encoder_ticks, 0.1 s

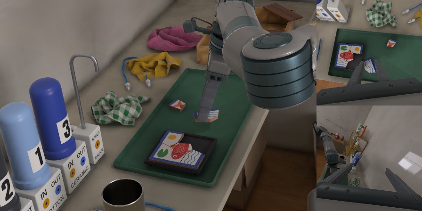R joints 63 31 -13 140 -113 87 7, 544 -102 485, 67 72 -21, 73 -56 40, 128. L joints 84 43 -95 125 -116 83 85, 562 187 67, 30 1 -96, 3 -100 0, 41. Torso joints 558. Base. Camera 430 1235 739, 19 -83 -52, -98 -17 -9
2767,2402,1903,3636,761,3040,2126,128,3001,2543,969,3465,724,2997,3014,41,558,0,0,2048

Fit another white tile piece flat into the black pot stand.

2765,2402,1903,3637,760,3040,2126,128,3010,2611,956,3463,760,2888,2689,35,559,0,0,2048
